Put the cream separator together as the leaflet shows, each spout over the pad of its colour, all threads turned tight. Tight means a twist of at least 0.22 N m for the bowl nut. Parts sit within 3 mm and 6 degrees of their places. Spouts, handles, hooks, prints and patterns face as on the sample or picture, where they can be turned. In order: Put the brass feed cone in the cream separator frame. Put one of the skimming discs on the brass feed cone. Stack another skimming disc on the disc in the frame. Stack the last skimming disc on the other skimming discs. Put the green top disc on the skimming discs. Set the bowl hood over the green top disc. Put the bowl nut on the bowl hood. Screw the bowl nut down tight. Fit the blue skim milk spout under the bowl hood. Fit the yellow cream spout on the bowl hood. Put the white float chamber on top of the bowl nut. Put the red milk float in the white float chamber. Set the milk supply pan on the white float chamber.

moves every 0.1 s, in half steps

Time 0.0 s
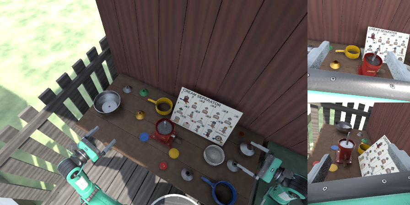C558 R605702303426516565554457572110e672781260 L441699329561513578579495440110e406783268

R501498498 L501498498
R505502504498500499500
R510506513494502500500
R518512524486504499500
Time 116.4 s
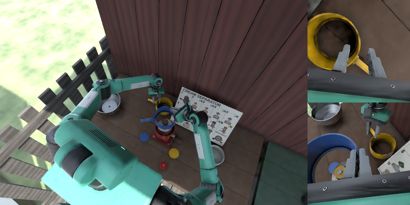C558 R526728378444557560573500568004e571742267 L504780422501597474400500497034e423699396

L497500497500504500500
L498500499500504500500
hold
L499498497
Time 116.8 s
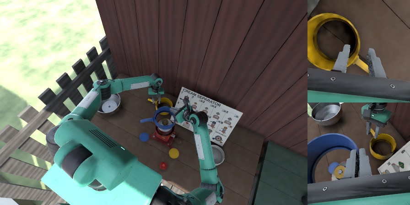C558 R526728378444557560573500569004e571742267 L504780423500597475400500500034e424699396

R499498497499500502500
hold
R499500497
R501514498
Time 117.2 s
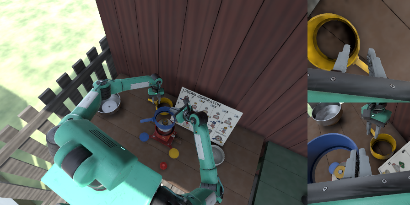C558 R526728378443557560573500569004e571742267 L504780422500597475400500500034e423699396

R503532499
R503542499500502500500
R503546499 L499502497502500501486
R501548496e483516483 L498516499
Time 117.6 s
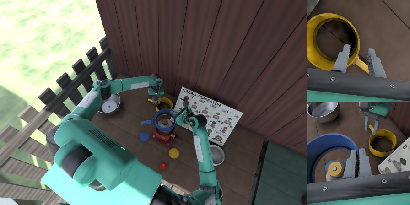C558 R527737378444557560573500568004e569744263 L504781422500597476400500500033e423699396

R501550498 L496530499501500498485
R499554497 L496534499
R499554497499502502500 L496532499
R499546497 L498528499502500501500
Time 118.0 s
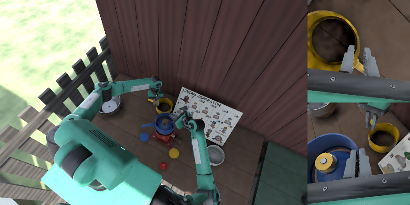C558 R527749378444557560574500568004e566747258 L504788423501597476400501500018e425703395

R499536497 L499526497
R499526497 L499524497
R499518497 L498522499
L498512499
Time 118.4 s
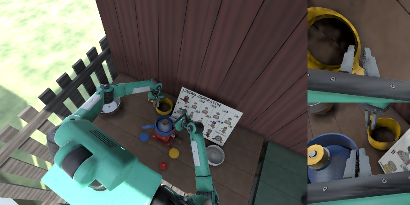C558 R527755378444556561574501567004e565749256 L504794423500597476400500500018e427705393

R496504499
hold
R496502499499498497511 L499498497500500500482
hold
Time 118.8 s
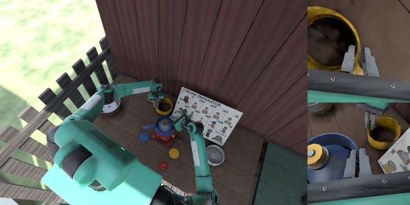C558 R527755378444557560574500568007e565748257 L504794422500597476400500500006e428706393

R496502499500500500500
hold
hold
hold
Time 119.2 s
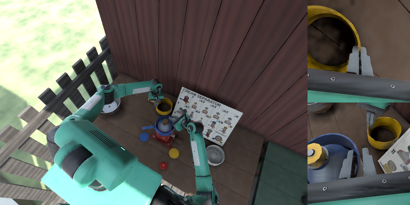C558 R527756378444557561574500568015e565749256 L504794422500597476400500500002e428706393

R499484497 L499482497
R502468494 L499466497500498500500
R506458491 L502452494500488500500
R510462485500502500500e506496500 L504446489500476500500
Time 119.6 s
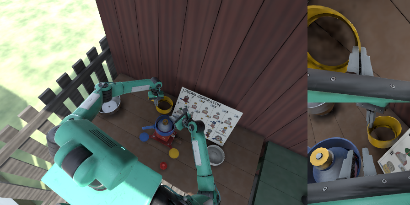C558 R528750377444557561574500567015e567747257 L504787422501597476400500493002e425703394

R529472471500510500500 L506438485501466498500
R548484455500518500503 L507428483501462498500
R566496438500520500500 L511418478498462499500
R576504427500520500503 L513414473498464499500
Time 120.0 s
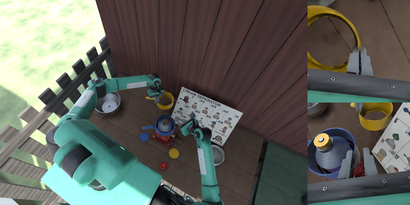C558 R540747366452557567582501558021e570747246 L506771418508597478406500466002e417698398

R582508425500524500500e511492401 L511420477500462500500
R580512424500528500500e501490401 L510430480500462500500
R578524428500528500500e494488401 L508434480500462500500
R577534430500530500505e488488405 L508434480500462500500
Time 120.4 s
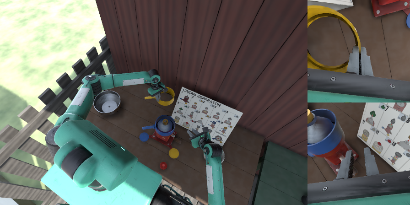C558 R557751350467557575592501540026e571744223 L508756413514597481420500440002e411692400

R572546432500530500500e478490409 L511428478501462498500
R569554435500528500500e470490419 L510420476501462498500
R566564438499526497500 L510420474498462499500
R562570441499526497504 L513424473498464499500
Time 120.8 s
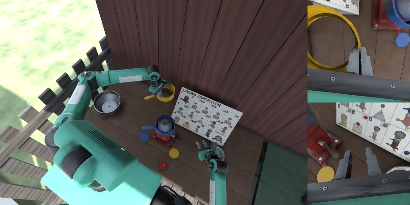C558 R572764336483558580598500520030e565742204 L511740408519597486440500420002e408686402

R558576446500526500500 L511434472500464500500
R552576452500524500500 L511438472500462500500
R542568461498518499500 L512444470500462500500
R532556469498514499500 L512450470500462500500
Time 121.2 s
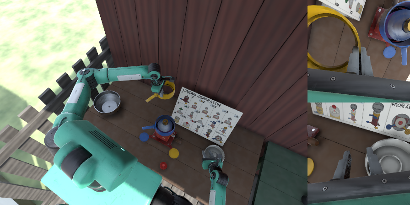C558 R583779327496558582600500505030e557741195 L514727402522597492466500406002e408681403

R520538478500510500500 L512458470500462500500
R510524487500506500500 L510462470501462498500
R505508493 L511470468501462498500
L511476468500464500500e516486502
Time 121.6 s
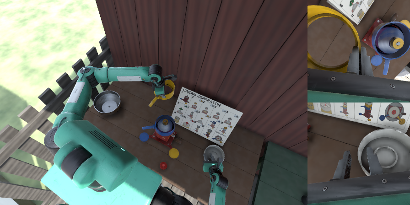C558 R586784324499558582600500501030e555741193 L516720396524597498491500400002e410678403

R498498499 L513482467500464500500
L513488467500462500500
L514496460500462500500
L515498457500462500500
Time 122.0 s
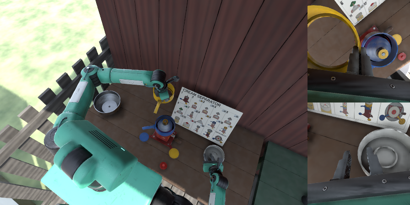C558 R586784324499558582600500501030e555741193 L520718388523597505523500403002e415677403

L515504452500462500500
L516508448500462500500
L518512449500462500500
L519514447502464501500
